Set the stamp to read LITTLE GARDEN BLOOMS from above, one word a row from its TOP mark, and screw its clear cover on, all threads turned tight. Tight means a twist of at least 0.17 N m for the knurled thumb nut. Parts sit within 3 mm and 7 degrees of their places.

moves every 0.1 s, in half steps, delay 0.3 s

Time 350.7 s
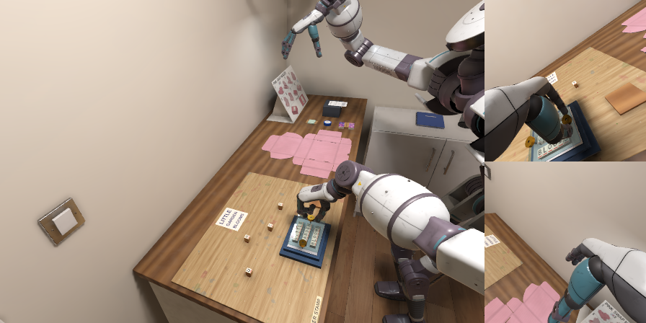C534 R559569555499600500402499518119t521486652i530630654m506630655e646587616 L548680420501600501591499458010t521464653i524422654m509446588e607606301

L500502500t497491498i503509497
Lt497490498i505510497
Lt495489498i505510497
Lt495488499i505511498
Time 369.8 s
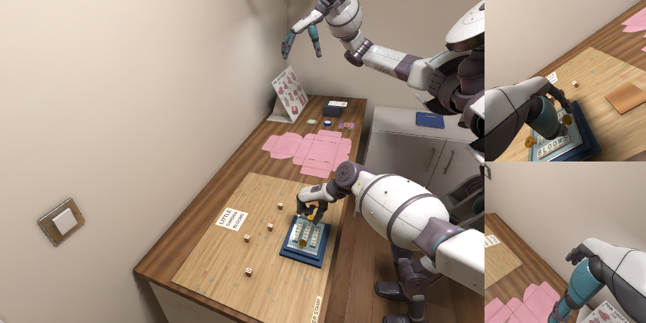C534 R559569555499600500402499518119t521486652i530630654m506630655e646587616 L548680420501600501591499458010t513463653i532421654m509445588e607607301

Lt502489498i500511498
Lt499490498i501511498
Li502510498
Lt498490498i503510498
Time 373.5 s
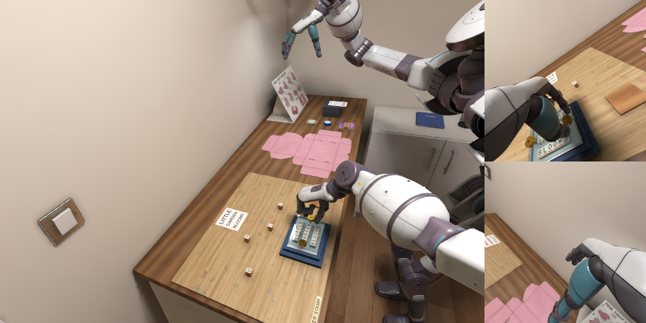C534 R559569555499600500402499518119t521486652i530630654m506630655e646587616 L548680420501600501591499459011t514465654i531420655m509445588e607606301

Lt504496499i497504499
Lt502491499i499509499
Lt502489499i501511499
Lt499490498i501511498
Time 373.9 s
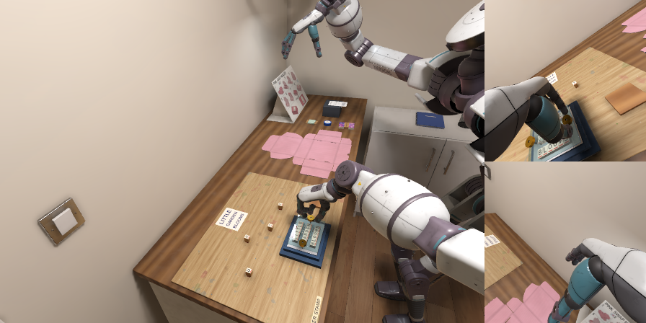C534 R559569555499600500402499518119t521486652i530630654m506630655e646587616 L548680420501600501591499458012t521465653i524420654m509445588e607606301

Lt499491498
Li502510498
Lt499491498
Li503510497
hold
Lt499491498
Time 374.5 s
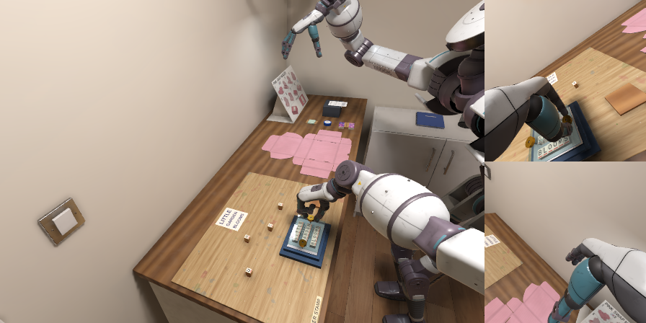C534 R559569555499600500402499518119t521486652i530630654m506630655e646587616 L548680421501600501591499458008t520462653i525423655m509445588e607606301

hold
Lt498491498
Lt498500500i501500500
Lt498504500i502497500
Li502496500
Li500497500
Lt501502500i498498500
Lt503501500i497499500
hold
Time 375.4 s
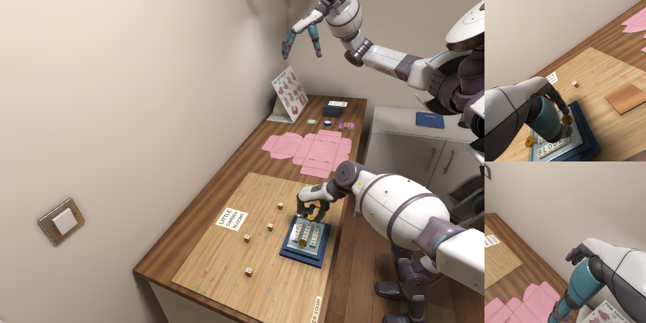C534 R559569555499600500402499518119t521486652i530630654m506630655e646587616 L548680420501600501591499459013t518466654i527419655m509445588e607606301

Lt502498499i498502499
Lt502493499i500507499
Lt501489498i500511498
Lt499489498i501511498
hold
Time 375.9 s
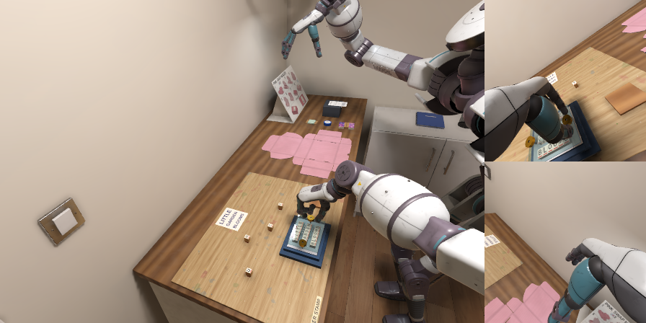C534 R559569555499600500402499518119t521486652i530630654m506630655e646587616 L548680420501600501591499458013t521465653i524420654m509445588e607606301

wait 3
Li502510498
hold
hold
Lt499491498
Lt501491498i501508497
Lt501496499i501504498
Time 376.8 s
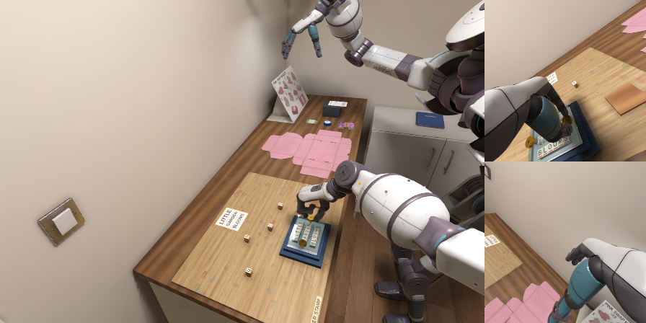C534 R559569555499600500402499518119t521486652i530630654m506630655e646587616 L548680421501600501591499459008t520462653i524423655m509445588e607606301

Lt500502500i501498499
Lt499504500i501496500
Lt499504500
Lt500503500i499498500
Lt501501500
hold
Lt500499500
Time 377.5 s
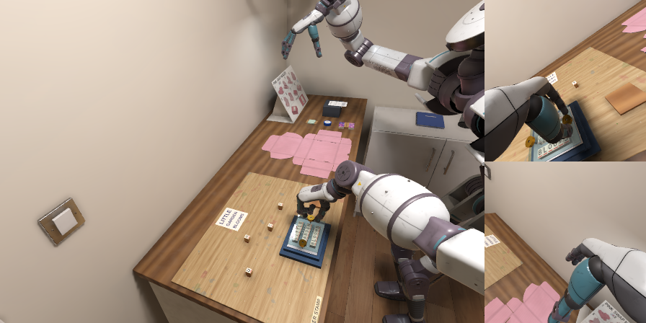C534 R559569555499600500402499518119t521486652i530630654m506630655e646587616 L548680420501600501591499458013t520466653i525419654m509445588e607606301

Lt501500500i499499500m500500504
Lm499500505
Lt501502500i499498500
Lt500505500i498495500
Lt500504500i499496500m500500501
hold
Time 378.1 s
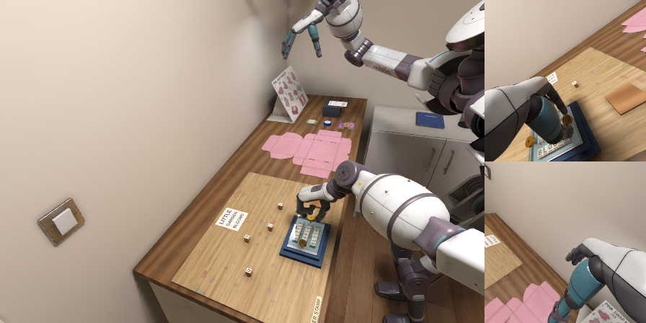C534 R559569555499600500402499518119t521486652i530630654m506630655e646587616 L548680420501600501591499458014t521466653i524418654m509446592e607606301

hold
hold
L500498500
L500486500
L500470500500498500500
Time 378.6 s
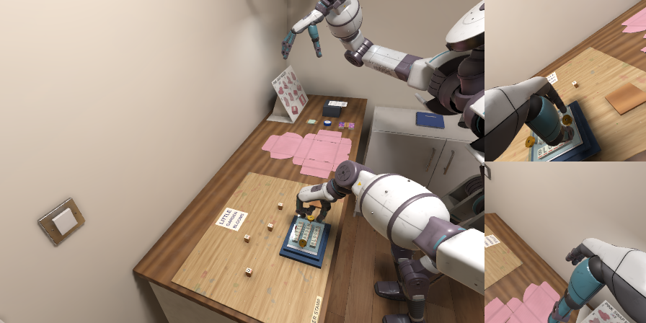C534 R559569555499600500402499518119t521486652i530630654m506630655e646587616 L548680420501600501591499458021t521471653i523414654m508446593e607606301

L502466501500474500500
L504476502500440500500e460506529
L504490502499434502500e450512538
L501502503499450502500e455512536
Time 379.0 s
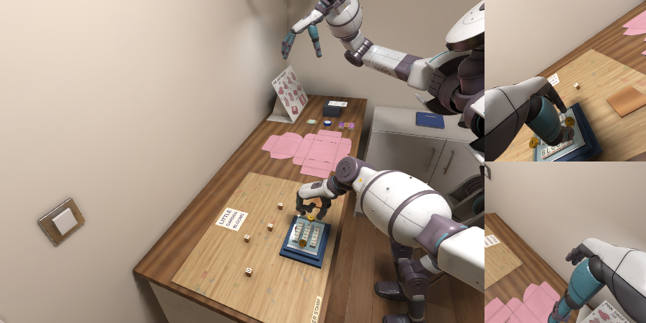C534 R559569555499600500402499518119t521486652i530630654m506630655e646587616 L548675420501600501594499466021t521471653i523414654m508446593e606606302

L501508503498472499500
hold
L501500498499498502500
hold
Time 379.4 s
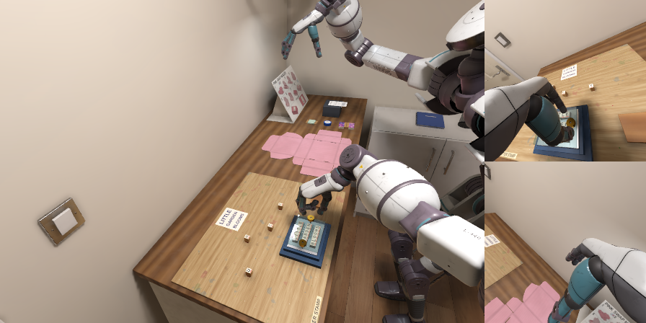C534 R559569555499600500402499518119t521486652i530630654m506630655e646587616 L548674421501600502600499502021t521471653i523414654m508446593e598608308

hold
hold
Lt500503501i500496502m500500502
Lt500513502i501486502m499499516
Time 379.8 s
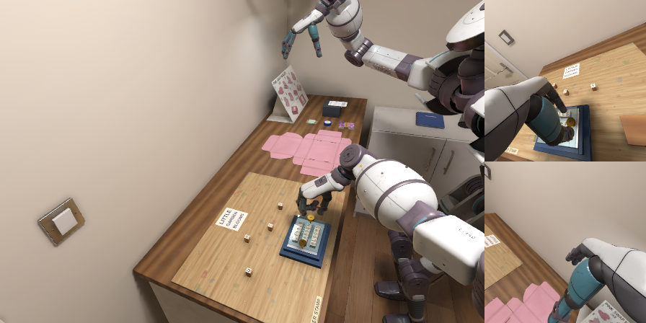C534 R559569554499600500402499518119t521486652i530630654m506630655e646587616 L548674420500600501600500503021t521471653i523414654m508446593e598608308

Lt500526502i504471502m498480544
Lt501531500i508465499m499442557
Lt501530497i507475498m501427543
Lt500520496i507485496
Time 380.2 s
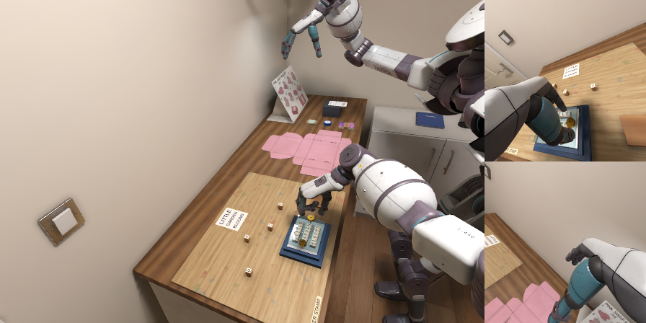C534 R559569555499600500402499518119t521486652i530630654m506630655e646587616 L548674421500600501600500503041t521483655i524399657m507444612e598608308

Lm502473501
Lm501492499
hold
hold
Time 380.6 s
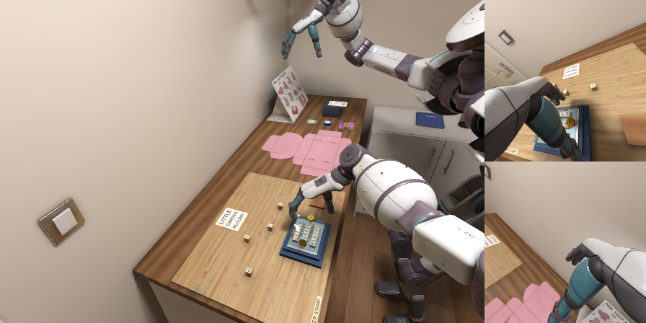C534 R559569555499600500402499518119t521486652i530630654m506630655e646587616 L548674421500600501600500503118t521512652i532375655m508373655e598608308

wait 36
Lt500492501i501499499m500503500
L497502501499498497500t500489501i501502499m500506500
Lt500487501i501505499m500509500
L499502502t500488501i500506499m500510500
Lt500489500i500508499m500511500
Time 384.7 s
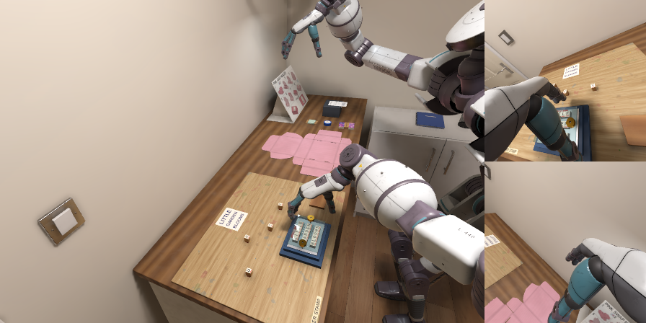C534 R559569555499600500402499518119t521486652i530630654m506630655e646587616 L548674421500600501600500503115t521510652i533377656m509372654e597608309

L502502501t500489500i500509500m500511500
L501504498t500489500i500510500m500511500
Lt500488500i500510500m500511500
L500502500t500489500i500511500m500511500
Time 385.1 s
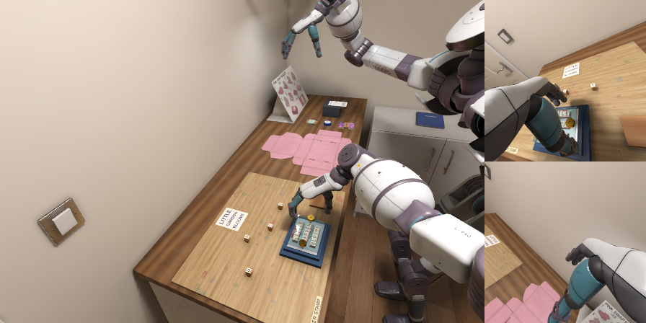C534 R559569555499600500402499518119t521486652i530630654m506630655e646587616 L548675421501600501600499504089t521495653i533386655m509384654e597608309

Lt500490500i500511500m500511500
L500502500t500492500i500511500m500511500
L500502500t500492500i500511500m500512500
L500502500t500492500i500511500m500511500
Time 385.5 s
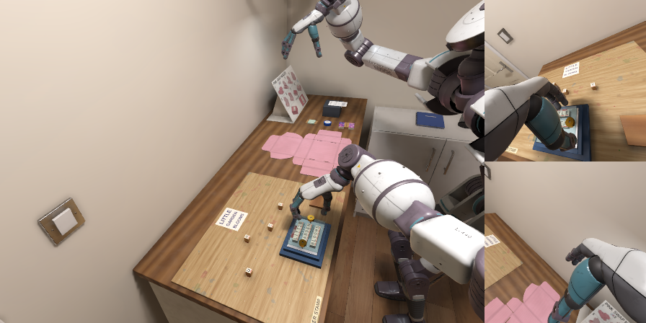C534 R559569555499600500402499518119t521486652i530630654m506630655e646587616 L548675421501600501600499504063t521481653i533399655m509398654e597608309

L500502500t500499500i500502500m500501500
L500504500t500502500i500501500m501500500
Lt500501500i500502500m500502500
L500502500t500501500i500501500m500501500
